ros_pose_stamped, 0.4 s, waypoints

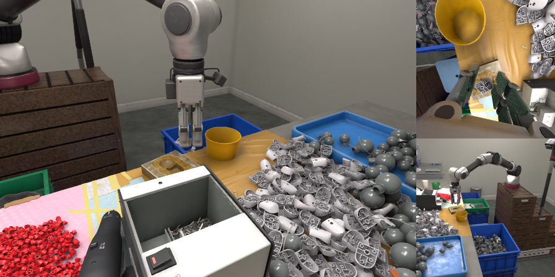R 930 293 860, 0 1 -100, 91 -41 0, 38. Camera 1377 50 1131, -73 48 -48, 54 84 3
pose: {position: {x: 0.9303, y: 0.2931, z: 0.8602}, orientation: {x: -0.840, y: -0.542, z: -0.003, w: 0.005}}
gripper: {position: 0.0377}

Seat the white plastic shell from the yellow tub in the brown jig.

pose: {position: {x: 0.9393, y: 0.2658, z: 0.8302}, orientation: {x: -0.914, y: -0.405, z: -0.003, w: 0.003}}
gripper: {position: 0.0297}
